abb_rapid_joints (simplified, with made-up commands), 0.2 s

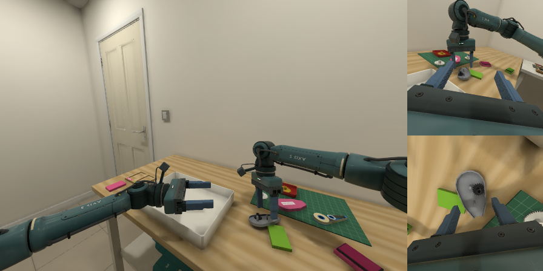R joints 109 41 -109 74 -68 99 -63, 506 -284 43, -23 1 -97, 97 6 -23, 66. L joints 81 30 -86 86 -6 40 -91, 490 -74 135, -10 -99 1, -99 10 1, 85. Torso joints 266. Base. Camera 122 -12 390, 97 -13 -19, -13 -99 0
T_ROB_R: MoveAbsJ [108.7,41.5,-109.2,74.3,-67.7,98.6,-62.9], v10, fine, tool0;
T_ROB_R: g_MoveTo 66.0;
T_ROB_L: MoveAbsJ [81.1,30.4,-85.8,86.1,-5.9,40.3,-91.5], v10, fine, tool0;
T_ROB_L: g_MoveTo 85.0;
Set_torso [266.2];
Set_base [0.0,0.0,0.0];

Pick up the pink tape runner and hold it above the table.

T_ROB_R: MoveAbsJ [108.0,42.2,-109.1,75.0,-67.6,97.6,-62.7], v30, fine, tool0;
Set_base [-0.1,0.2,0.0];
